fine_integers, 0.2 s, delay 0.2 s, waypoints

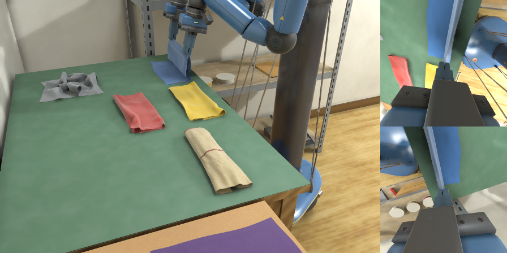R 327 -243 909, 24 0 -97, 97 -4 24, 3. L 335 -53 908, 24 -1 -97, -97 5 -24, 3. Base. Camera 763 1102 1312, -30 -81 -50, -93 36 -2
32740,-24285,90928,21404,20494,2528,260,33474,-5324,90845,-20417,21401,-2588,270,0,0,0

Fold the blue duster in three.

32419,-24362,90397,21397,20484,2508,536,33197,-5310,90315,-20412,21391,-2570,573,0,55,2
